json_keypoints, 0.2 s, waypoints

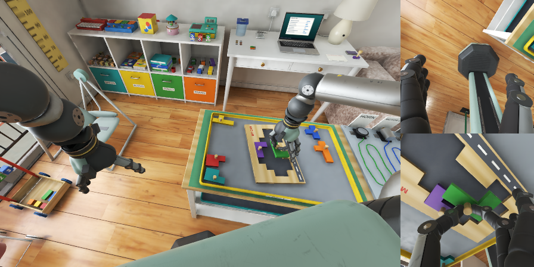R 432 -459 84, -4 -2 -100, -86 -51 5, 6, tips 0 -12 144, 23 78 144, 0 12 145, -23 82 144. L 372 173 256, 0 0 -100, 0 -100 0, 126, tips 0 76 145, 23 -74 147, 0 -74 147, -23 -74 147. Base. Camera 127 -20 695, 60 -15 -79, -25 -97 0
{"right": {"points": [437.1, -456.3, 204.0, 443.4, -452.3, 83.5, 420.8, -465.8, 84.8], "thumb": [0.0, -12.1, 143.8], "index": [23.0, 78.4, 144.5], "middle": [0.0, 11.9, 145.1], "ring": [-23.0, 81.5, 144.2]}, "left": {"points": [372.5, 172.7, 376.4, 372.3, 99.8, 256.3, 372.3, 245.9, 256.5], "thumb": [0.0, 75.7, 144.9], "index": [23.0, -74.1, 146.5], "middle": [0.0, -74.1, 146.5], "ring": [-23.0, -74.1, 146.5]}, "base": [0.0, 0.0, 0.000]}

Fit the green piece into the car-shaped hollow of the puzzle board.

{"right": {"points": [421.4, -478.1, 199.9, 424.9, -475.7, 79.5, 407.5, -485.5, 80.5], "thumb": [0.0, 8.3, 133.5], "index": [23.0, 77.6, 145.6], "middle": [0.0, -18.1, 128.1], "ring": [-23.0, 82.8, 143.0]}, "left": {"points": [372.5, 173.1, 376.2, 372.4, 100.2, 256.1, 372.3, 246.3, 256.3]}, "base": [0.0, 0.1, 0.000]}
